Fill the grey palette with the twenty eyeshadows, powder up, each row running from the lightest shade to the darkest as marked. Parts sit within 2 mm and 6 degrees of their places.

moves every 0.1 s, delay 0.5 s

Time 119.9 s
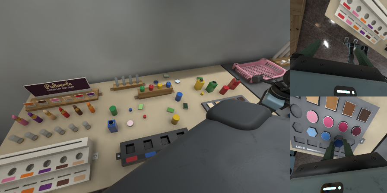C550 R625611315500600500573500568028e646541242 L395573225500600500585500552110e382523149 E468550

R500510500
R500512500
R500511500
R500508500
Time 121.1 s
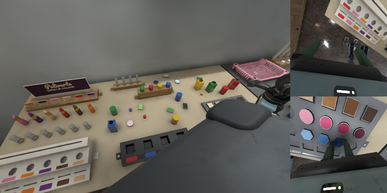C550 R626617315500600500573500568028e646542244 L395574225500600500585500552110e382523149 E468550

hold
R500499500
R500494501500499500500
R499486502e500501498
R498481508500496500500
R497479516500493500500
R495482521500491500500
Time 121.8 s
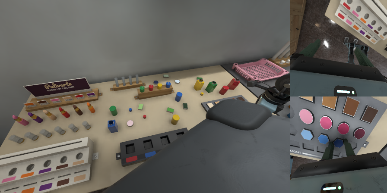C550 R626617315500600500573500568033e646541244 L395574225500600500585500552110e382523149 E468550

R495490522500490500500
R496497518500492500500
R498502511501495500500
R499505504e500503503
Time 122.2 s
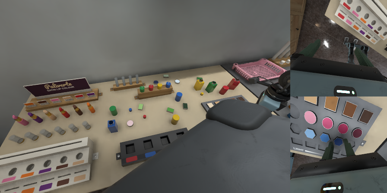C550 R625611317500600500570500571033e646541246 L395574225500600500585500552110e382523149 E468550

R500505501e500504501
R500503500
R500502500
hold
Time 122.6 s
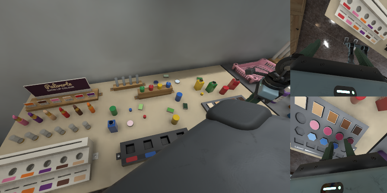C550 R623607325500600500561500579033e646540253 L395574225500600500585500552110e382523149 E468550

hold
hold
R500505500500500500504
R500510500
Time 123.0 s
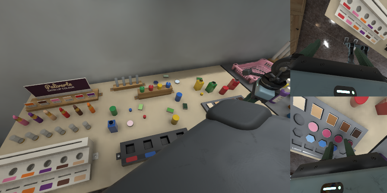C550 R623609326500600500560500580033e646542253 L395574225500600500585500552110e382523149 E468550

R500513500
R500514500
R500512501
R500508501
R500505500
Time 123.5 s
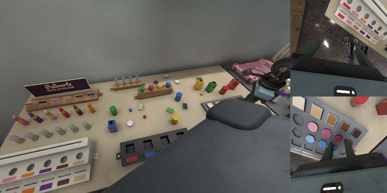C550 R623611326500600500560500580037e646542254 L395574225500600500585500552110e382523149 E468550

hold
hold
hold
R500500500500500500490
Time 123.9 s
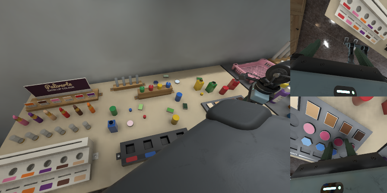C550 R623616326500600500560500580037e646542255 L395574225500600500585500552110e382523149 E468550

hold
hold
hold
R500500500
R500500500500500500497
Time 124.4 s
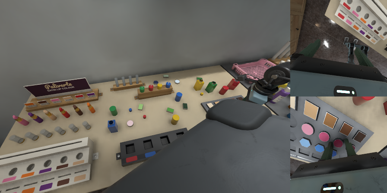C550 R623617326500600500560500580037e646542255 L395574225500600500585500552110e382523149 E468550

R499500499e500504498
hold
R499501499
R499502499
R499503499
R499503499
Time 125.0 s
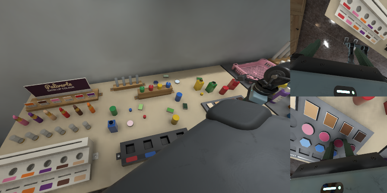C550 R623617326500600500560500580030e646542255 L395574225500600500585500552110e382523149 E468550

hold
R499502499
hold
hold
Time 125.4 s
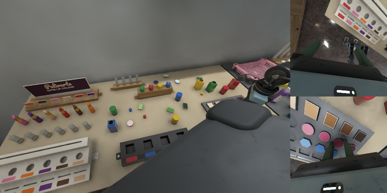C550 R623617326500600501561500580030e646542255 L395573225500600500585500552110e382523149 E468550

R500500500500500500500
hold
hold
hold
R500500500500500500505
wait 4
R499500499
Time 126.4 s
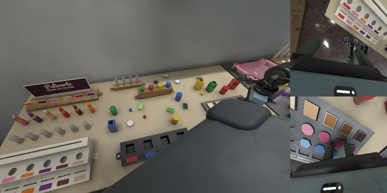C550 R623617326500600500561500579030e646542255 L395574225500600500585500552110e382523149 E468550

R498496500
R496488501
R489481505499499500500
R478477511
R467477516e497501526
R458480520e495504534
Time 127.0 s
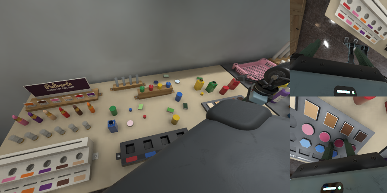C550 R623616326500600501561499579035e646542255 L395574225500600500585500552110e382523149 E468550

R454483522e491503542
R452484523500499500500e489501544
R452484523e485500546
R453485523e482499546
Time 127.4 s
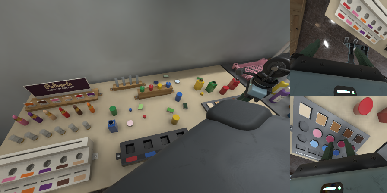C550 R614607330500600500560500580035e646541261 L395574225500600500585500552110e382523149 E468550

R453487523e478499546
R452490524500499501500
R451494524
R451498524500499500500
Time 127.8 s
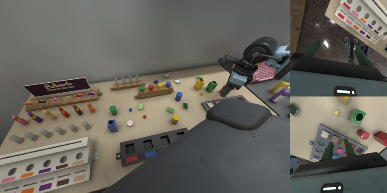C550 R594600340501600500559500580035e641542280 L395574225500600500585500552110e382523149 E468550

R451499524
R450500524
R450500525
R450500525500499501500
